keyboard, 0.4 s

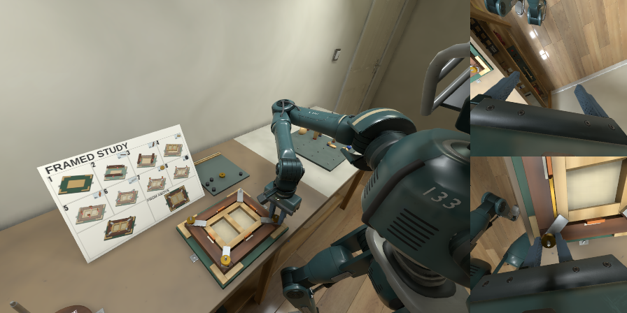R 177 571 469, 0 100 0, -72 0 70, 27. L 134 376 10, 0 100 0, 3 0 -100, 110. Base. Camera 1432, 4 57 82, 100 -6 0

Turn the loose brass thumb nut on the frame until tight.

R> e51 x12
